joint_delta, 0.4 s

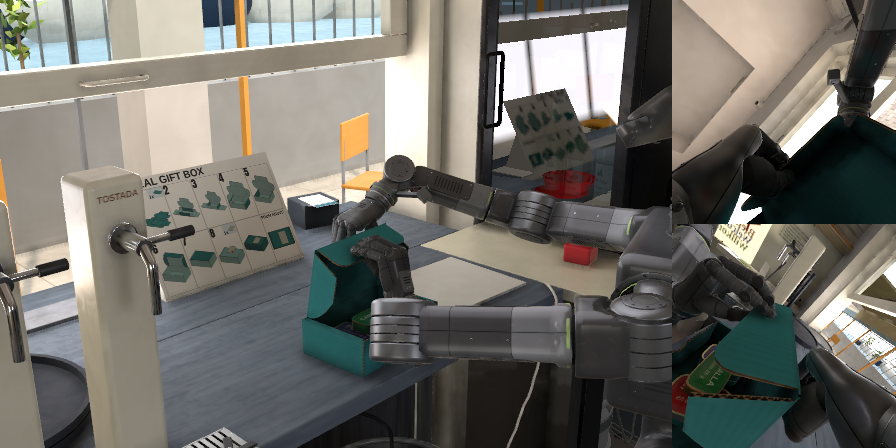R joints 82 22 -55 45 103 -74 -55, 643 -111 142, 9 26 -96, 31 91 28, 0, tips 21 44 80, 18 46 124, 6 43 74, -10 40 66, -22 39 60. L joints 85 15 -118 90 -60 -91 119, 570 -34 209, 96 -21 18, 21 14 -97, 0, tips 15 -39 124, 20 -52 126, 3 -50 124, -12 -47 121, -27 -49 110. Torso joints 379. Base. Camera -116 1232 729, 48 -82 -31, -86 -50 -2

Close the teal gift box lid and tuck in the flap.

R500502502498501497497500t500501500i499502500m500500500r500500500l500500500 L498499500497505502497500t501467483i499527486m502510495r500501499l500499500 B500500500
